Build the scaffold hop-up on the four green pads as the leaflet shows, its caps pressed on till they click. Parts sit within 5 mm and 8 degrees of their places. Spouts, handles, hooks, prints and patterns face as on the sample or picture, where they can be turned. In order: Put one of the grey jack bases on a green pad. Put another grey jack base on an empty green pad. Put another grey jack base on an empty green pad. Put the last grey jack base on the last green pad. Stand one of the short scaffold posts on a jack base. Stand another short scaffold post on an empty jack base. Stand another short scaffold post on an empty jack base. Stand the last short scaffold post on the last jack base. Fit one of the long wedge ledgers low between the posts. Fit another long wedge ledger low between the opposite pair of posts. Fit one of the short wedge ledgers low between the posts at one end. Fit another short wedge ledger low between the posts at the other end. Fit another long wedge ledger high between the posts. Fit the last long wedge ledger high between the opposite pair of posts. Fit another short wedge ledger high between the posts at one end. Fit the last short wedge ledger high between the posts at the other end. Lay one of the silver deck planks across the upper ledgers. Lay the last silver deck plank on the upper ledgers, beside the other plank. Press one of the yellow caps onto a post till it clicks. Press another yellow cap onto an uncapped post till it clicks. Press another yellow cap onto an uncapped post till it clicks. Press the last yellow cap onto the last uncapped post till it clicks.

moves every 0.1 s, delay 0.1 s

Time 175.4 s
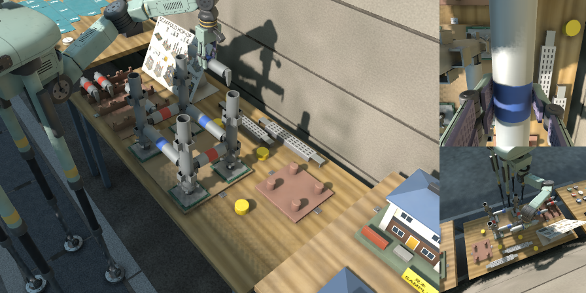C544 R492684565499600501578500563041e409650585

R512480453
R505487452
R500492453
R496497463
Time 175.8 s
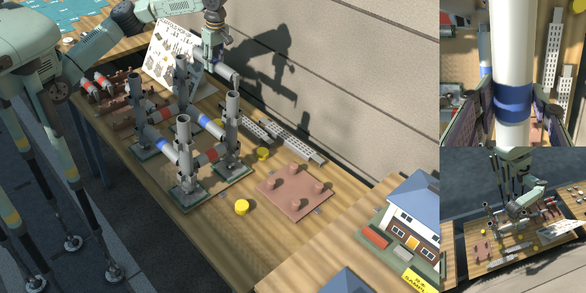C544 R497676545499600502578500563041e417645573

R494500475
R495500488500500500500
hold
hold
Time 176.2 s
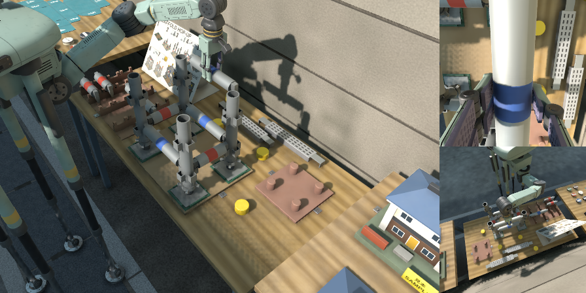C544 R495677533499600502578499563041e419645571

hold
R494500497500500501500
R489501493e497505504
R487501491e496505505
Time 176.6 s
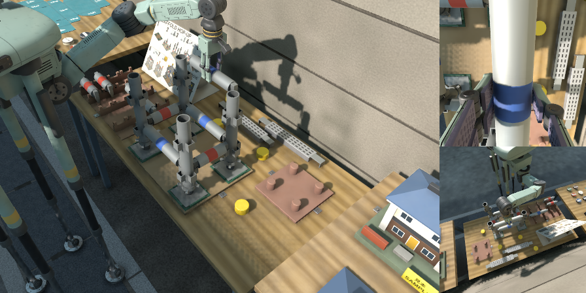C544 R494677532499600502578500563041e419645571

R488502491e496502505
R491505493e497501505
R494508496499501501500e498503505
R497511498
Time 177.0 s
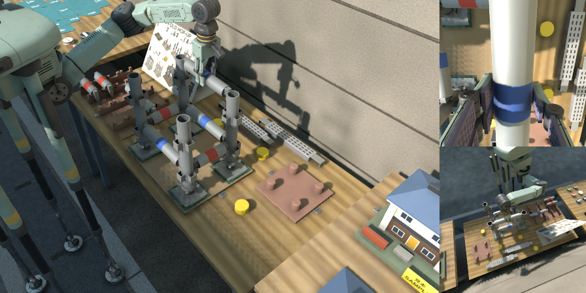C544 R489679529499600502578500563041e418646573

R499512499500500500500
R500512500
R500511500
R500512500
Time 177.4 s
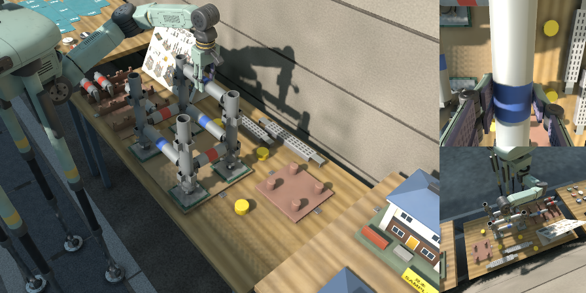C544 R489685528498600501578500563041e417649575

R500512500
R499511500
R499510500
R499506500
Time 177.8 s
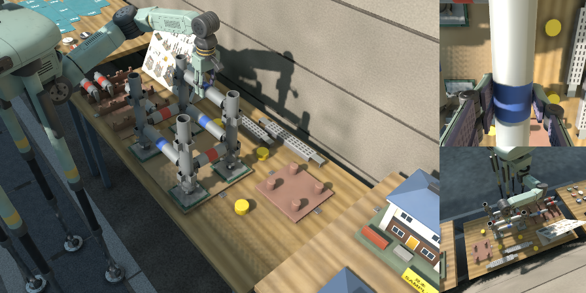C544 R489691528498600501578500563041e417652577

hold
hold
R500502500500500500515
R500501500
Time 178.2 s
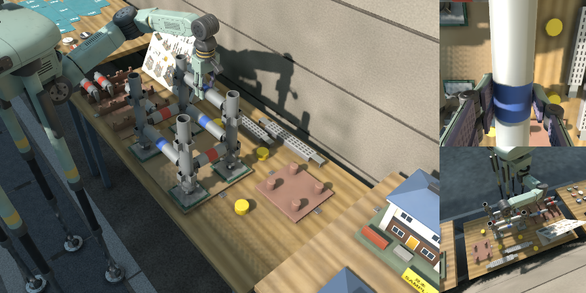C544 R489693528499600501578500563041e417652578

hold
hold
hold
hold
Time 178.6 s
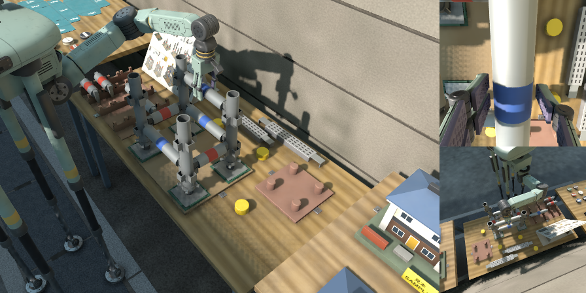C544 R489693528499600501578500563056e417652578

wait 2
R500489500
R500478500
R497469502
R493465506
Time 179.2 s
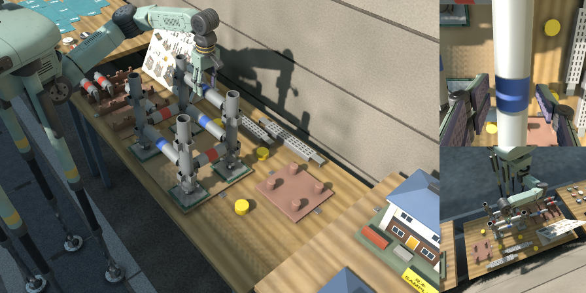C544 R488687528499600501578500563056e417650577

R484464513
R475466520500500500503
R468471527
R464476529
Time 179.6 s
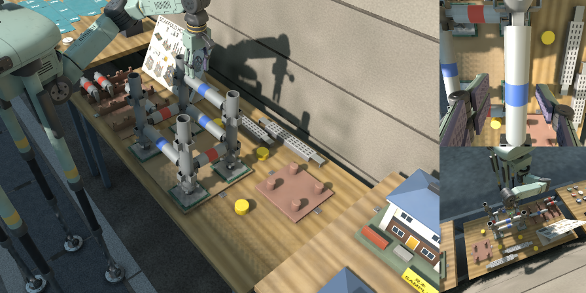C544 R480672535499600501578500563056e411643579

R461479531
R460483532
R459491532
R459499532
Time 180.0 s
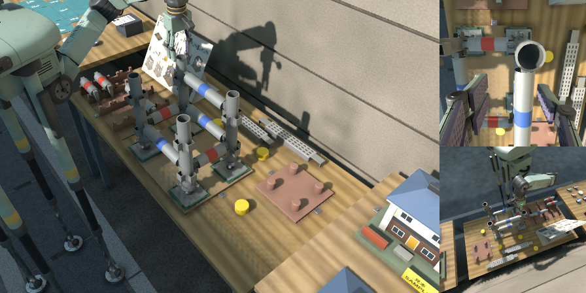C544 R463663548500600501578500562060e396640589

R461509530
R464518528e458512522
R469528527e456511519
R472536526e459517518
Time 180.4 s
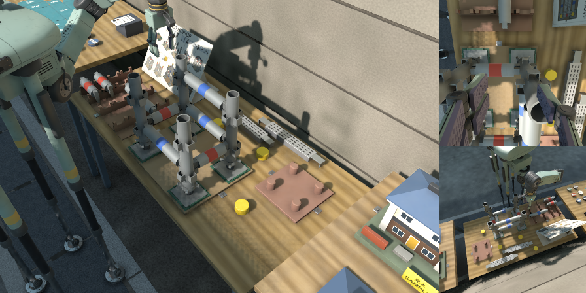C544 R447668561500600501578500562059e378644599

R475540524499500500500e460517515
R477541523e458513511
R476541523e461516509
R476542523e464520508
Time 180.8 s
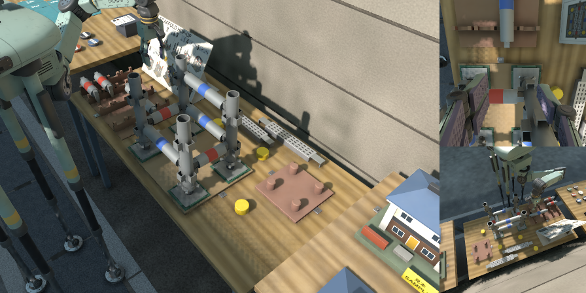C544 R436686571500600501578500562060e360650605

R477543523e462514504
R478541522e464511501
R478541522
R478542522
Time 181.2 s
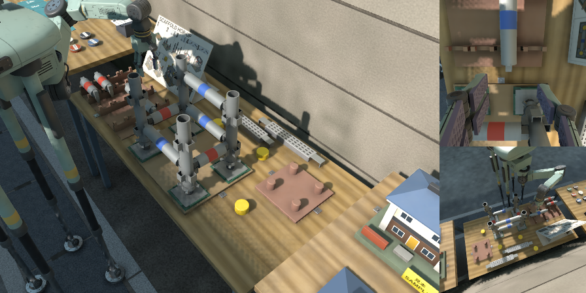C544 R426704581500600500578500562059e343657608

R478543523
R478541522
R479540521
R480537520500500499500
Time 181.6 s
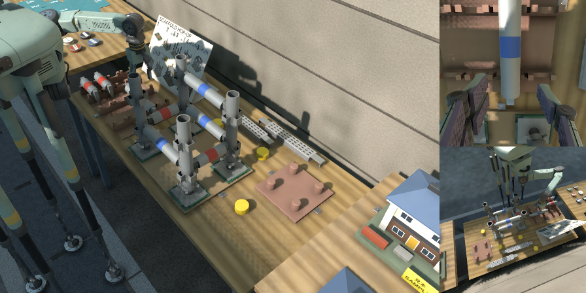C544 R417723591500600500578500562060e330668608

R484529515
R489520510
R494511506
hold
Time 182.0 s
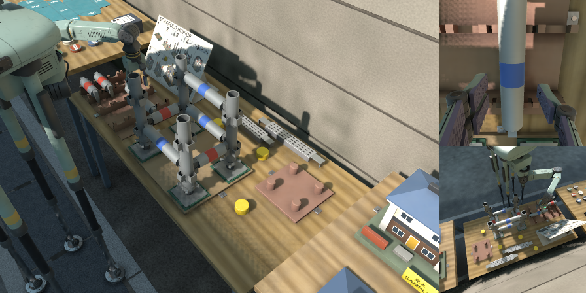C544 R411734597501600500578500562060e321676606

R500500500
hold
hold
hold
R500510499
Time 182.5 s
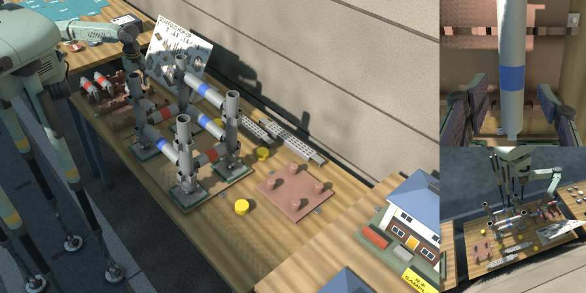C544 R410734597500600500578500563060e320677605

R500521499
R500529499
R500531500500499500500
R500527500
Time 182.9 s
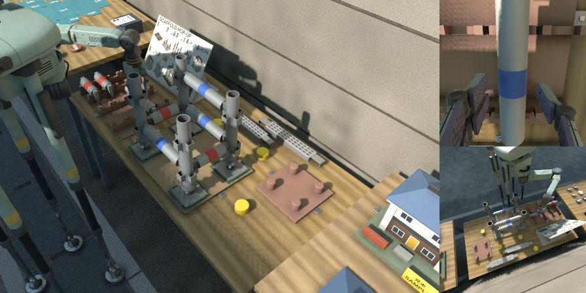C544 R410742597500600500578500562059e320680606

R500520500500500500460
R500512500500500500460
R500506500500500500460
R500502500500500500460
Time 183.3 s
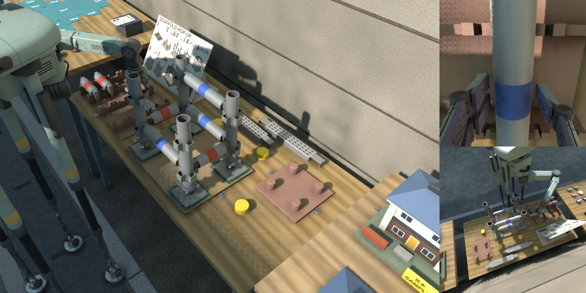C544 R410751597500600500578500563053e320685606

R500501500500500500460
R500500500500500500490
R500500500500500500490
R500501500500500500490
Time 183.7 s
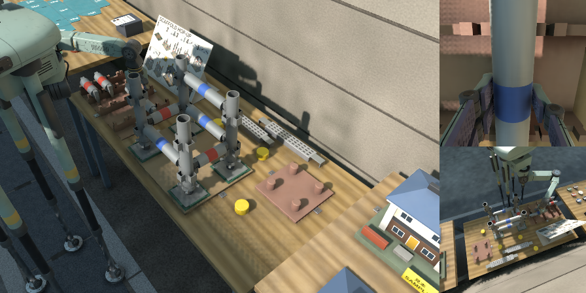C544 R410752597500600500578500563042e321685606

hold
hold
R500499500
R500497500
R500496500
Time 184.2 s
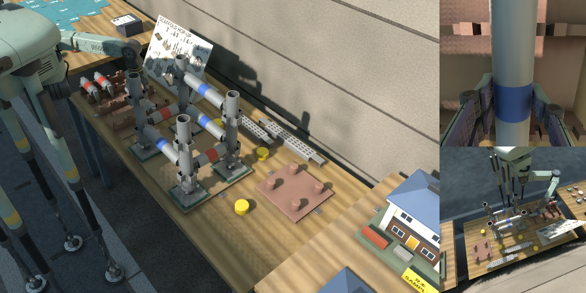C544 R410752597500600500578500563041e321685606

R500494500
hold
hold
hold
R500494500
R500493500
hold
hold
R500492500
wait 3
R500491500
hold
hold
R500490500
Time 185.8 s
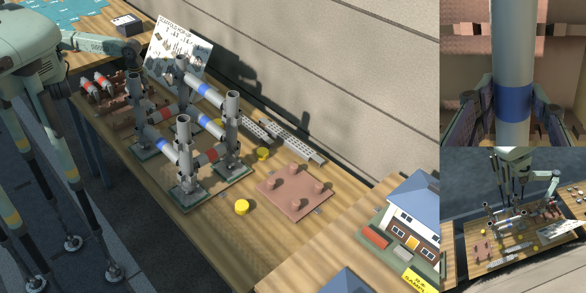C544 R410751597500600500578500563041e320684606

hold
hold
R500489500
hold
hold
hold
R500488500
hold
hold
R500487500
hold
hold
R500486500
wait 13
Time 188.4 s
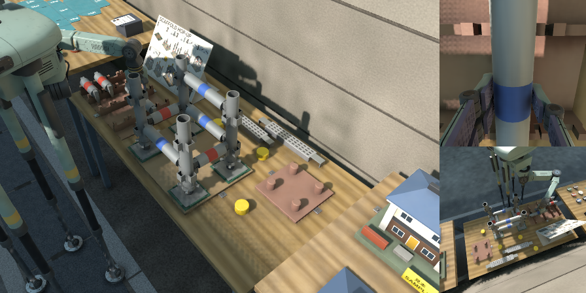C544 R410751597500600499578501563041e321684606

hold
hold
R500497499
hold
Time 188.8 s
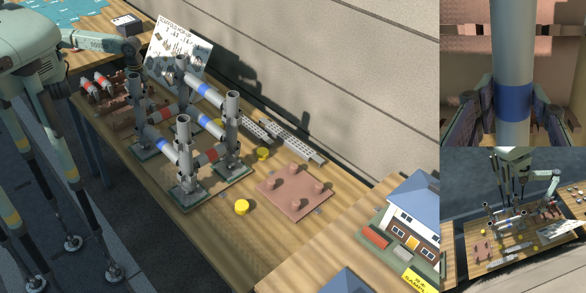C544 R411748597500600500578500563041e320683606

hold
hold
R499487500
R500475498
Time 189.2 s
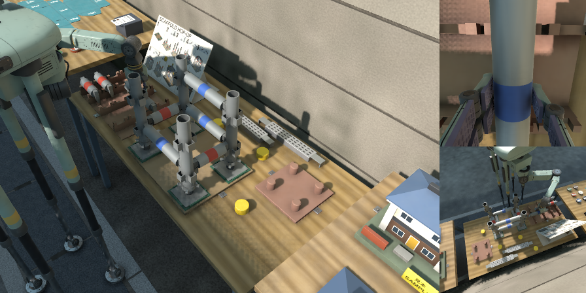C544 R411748597500600500578500563041e321683606

R504465492e506486501
R509461485e513484504
R513456479
R516452474501500500500
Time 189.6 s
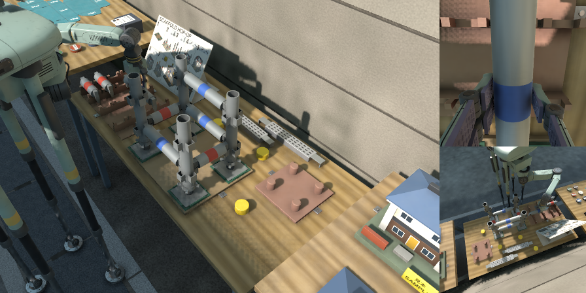C544 R412735593500600500578500563041e323677606

R517454470
R517456470
R519457468
R522458466
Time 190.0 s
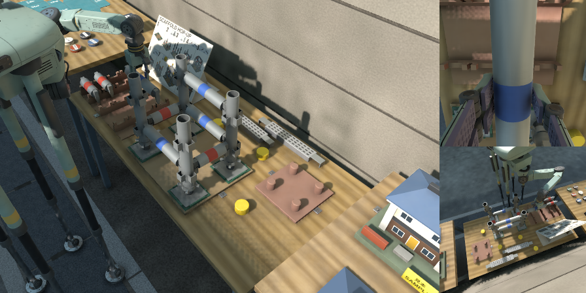C544 R419716581500600501578500563041e334665608

R524462464500500500500
R525465462
R525469462
R527470460500500500500
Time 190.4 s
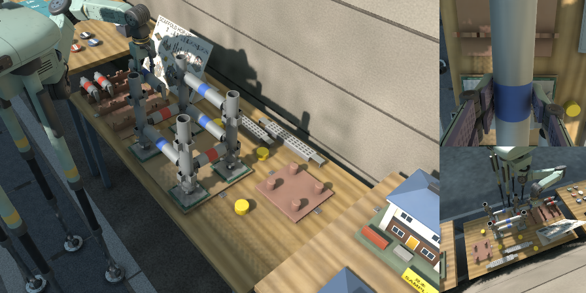C544 R429700566499600501577500563041e350653607

R527472458
R526473459e547486484
R527474458500500500500e551493483
R527475458e549492480
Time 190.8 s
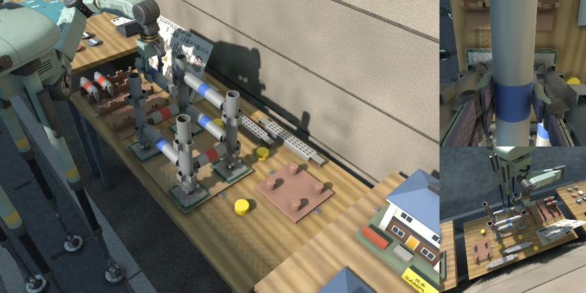C544 R441689548499600502577500563041e371643601

R527475456e551495478
R524477456e547494474
R522479454
R518482453e538492468
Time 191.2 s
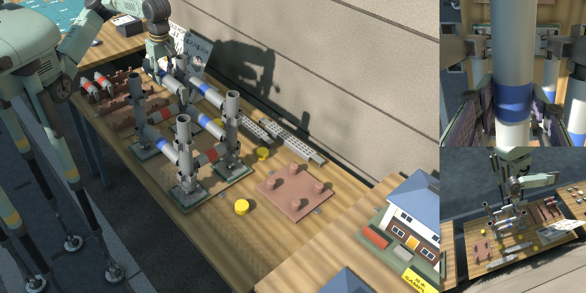C544 R452679529498600502577500563041e393640591

R511488451e538500470
R504495453e530499473
R498502463
R495505474
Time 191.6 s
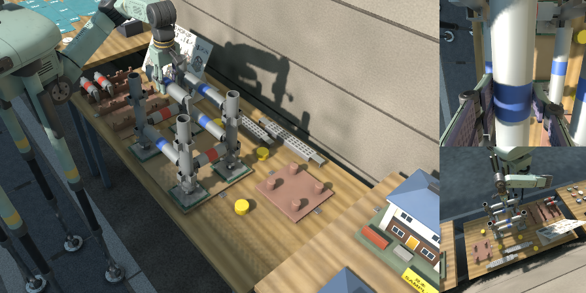C544 R458674509498600502577500563041e408638578

R496504488
R498501497500500500500
hold
hold
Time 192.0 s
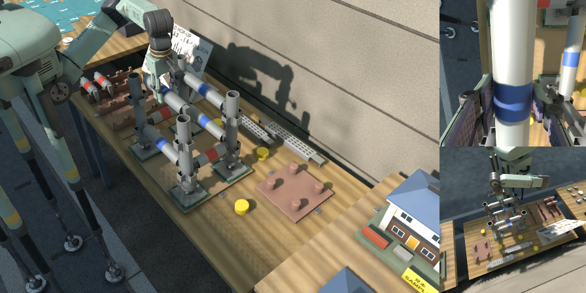C544 R456676501499600502577500563041e410638575

R494500497e506507500
R489501493501501501500e510513500
R487502491e508508498
R488502492
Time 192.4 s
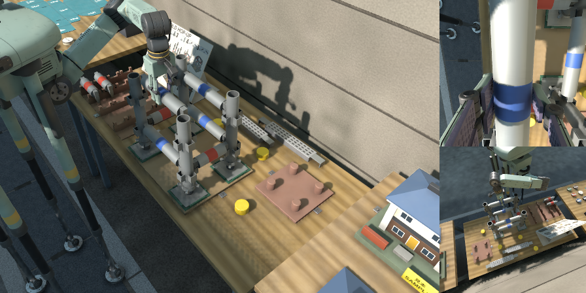C544 R454677500498600502578500563041e413640575

R491505493
R493508495
R496511498
R499512500
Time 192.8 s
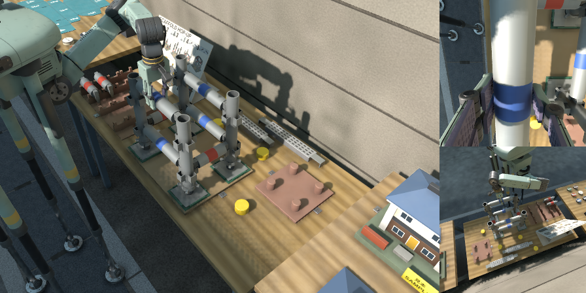C544 R450680497498600503578500563041e414641574

R500513501
R500513501
R499513501
R499513501
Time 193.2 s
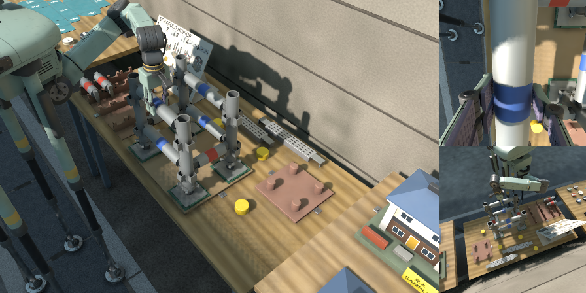C544 R450686497498600502578500563041e414644576

R500512501
R500511501
R499506501
hold
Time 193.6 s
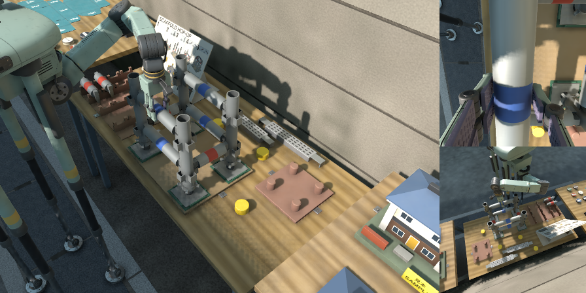C544 R450692497499600502578500563042e415646577

hold
R500501500501500501515
hold
hold
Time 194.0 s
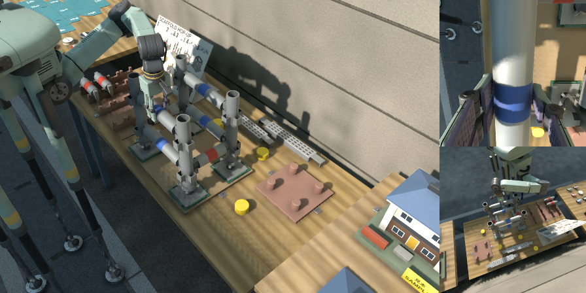C544 R450692497499600502578500563043e415647577

hold
hold
hold
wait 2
R500488500
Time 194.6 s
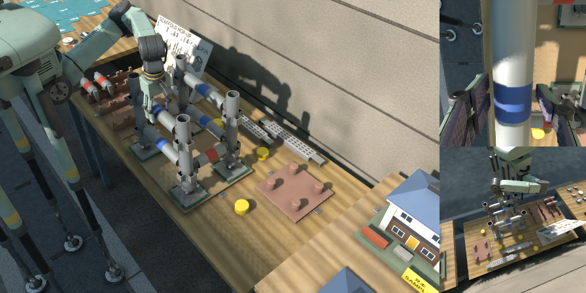C544 R450693497498600503578500563057e415646577

R500477500
R497471503
R492471508500500500503
R485470518
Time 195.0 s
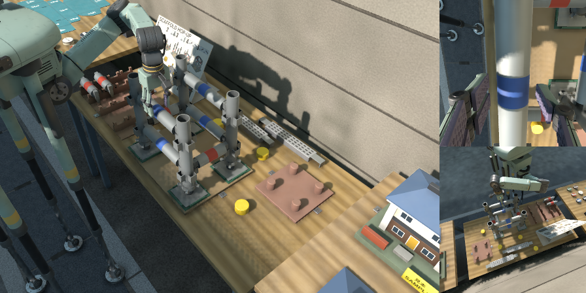C544 R449684497498600503578500563057e413643576

R477469527
R471470534500500500500e471498524
R468473536e469502526
R466478539500500500500e466505527
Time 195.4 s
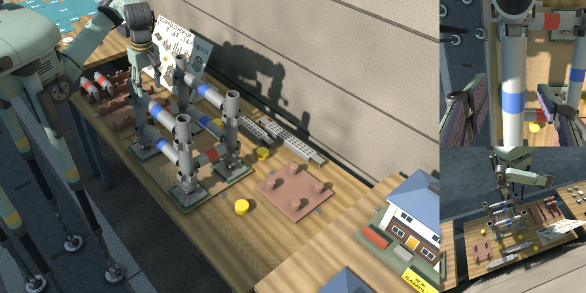C544 R440671508499600502578500563060e404640583

R466484541e465509527
R466492544e455508529
R466500544500500501500e445506528
R467508543e435504524
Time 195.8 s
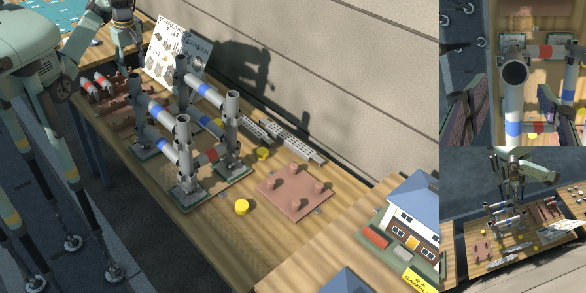C544 R426664525500600502578499563060e387643595

R468514542e427504519
R467518542500500501500e422505512
R468520541e421507505
R468522540500500500500e421508497
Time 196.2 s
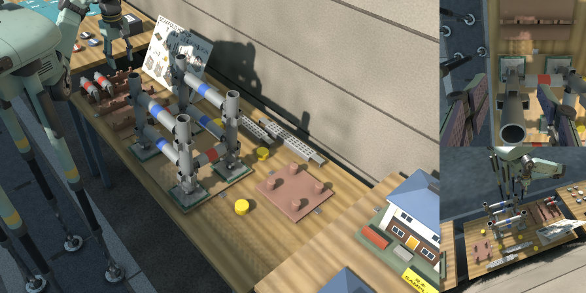C544 R411669544499600501578500563060e356646604

R468524539e422509490
R468526539e425509482
R469526539e430509476
R469526538500499500500e437510471
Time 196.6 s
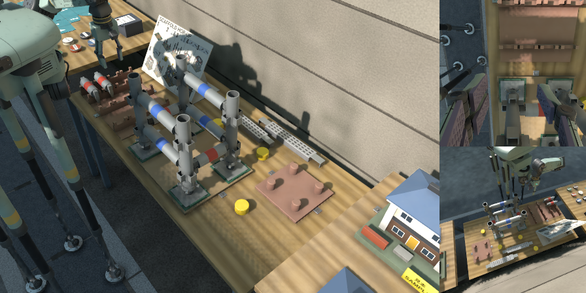C544 R398680561500600501578500563060e323650600

R469526537e443512470
R469526536500500500500e450507466
R469527537e455507465
R468528537e461506465
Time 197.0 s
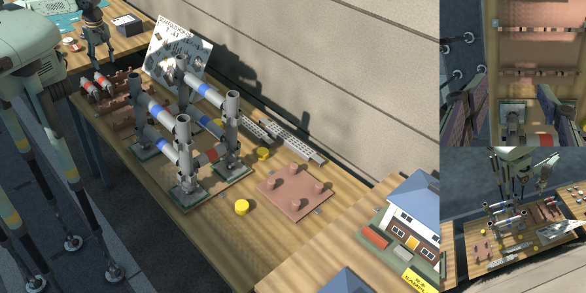C544 R384691577500600500578500563060e298655587

R468529537e469514472
R469530536e475512475
R470532534e479511477
R471532533e483515482
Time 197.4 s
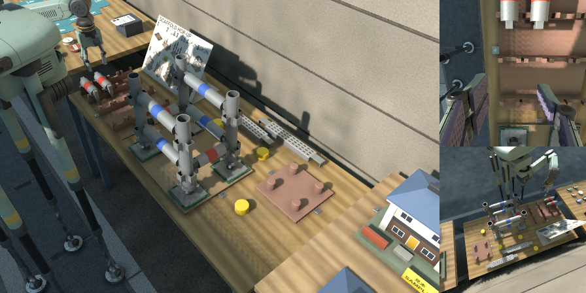C544 R370704593500600499578500563060e283660574

R471533533e486521487
R472534534
R472534533
R473533532
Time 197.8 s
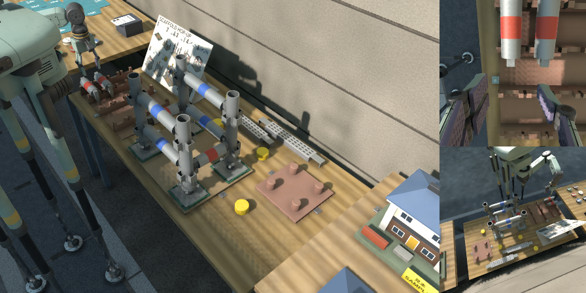C544 R357719607500600499578500563060e277668567

R474531531
R479525524
R486518517
R494509509
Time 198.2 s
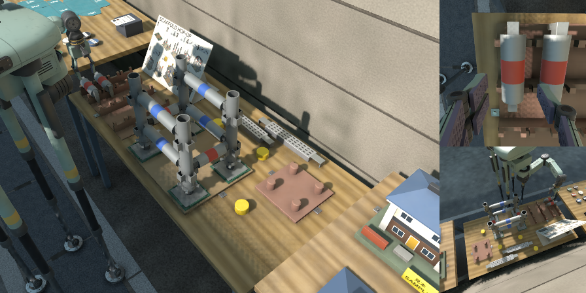C544 R346732619500600499578500563060e274676564

R499503504
hold
hold
hold
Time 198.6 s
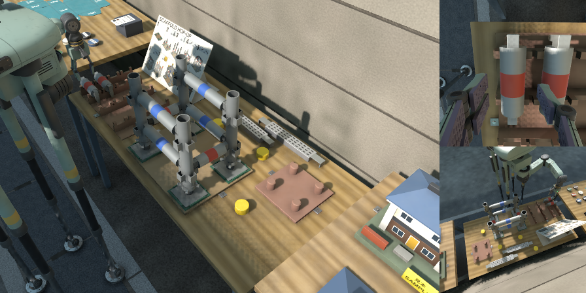C544 R344734621500600500578500563060e274678564

hold
hold
R501499500
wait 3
R500511499
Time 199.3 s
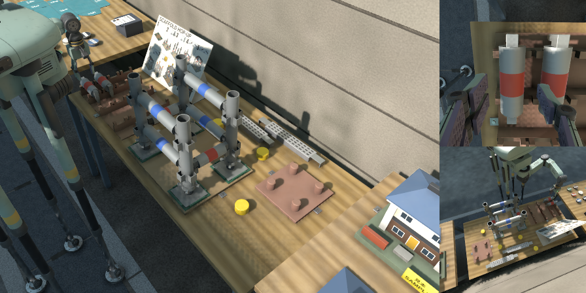C544 R345734621500600500578500563060e274678565

R500522499499501500500
R499529499
R499532500500500500500
R500528500
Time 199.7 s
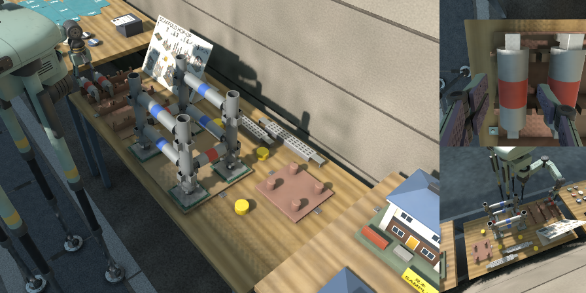C544 R344744621500600499578501562060e274681565

R500521500500500500460
R500512500500500500460
R500506500501500500460
R500502499500500500460
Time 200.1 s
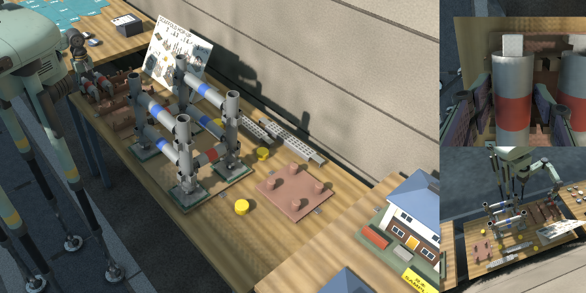C544 R344752621500600499578500563048e274686565

R500500499500500500460
R500500500500500500490
R500500500500500500490
R500500500500500500490
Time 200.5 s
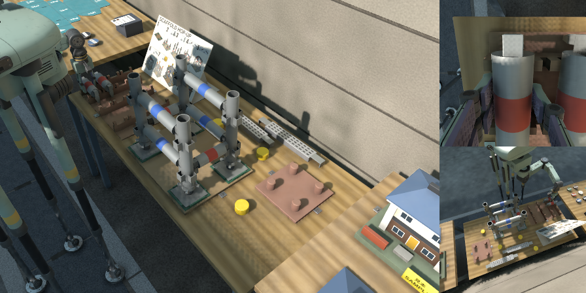C544 R344752621500600500578500563041e274686565

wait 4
R500501499
hold
hold
R500500499
R500498499
R500496499
R500495499
hold
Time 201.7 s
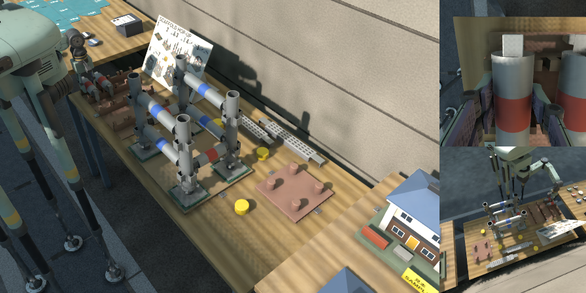C544 R344752621500600500578500563041e274686565

hold
R500494499
hold
R500493499
hold
R500492499
R499491499
hold
R500490499
hold
R500489499
R499488499
hold
R500487499
hold
R500486499
hold
R499485499
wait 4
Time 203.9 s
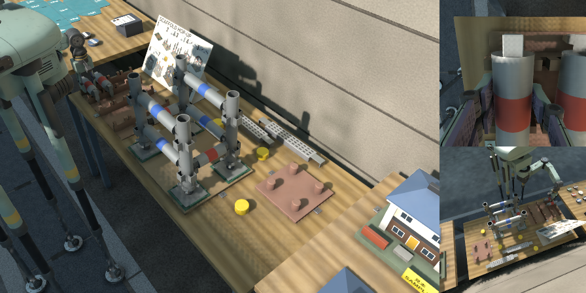C544 R344752621500600499578501563041e274685564

hold
hold
R500498501
hold
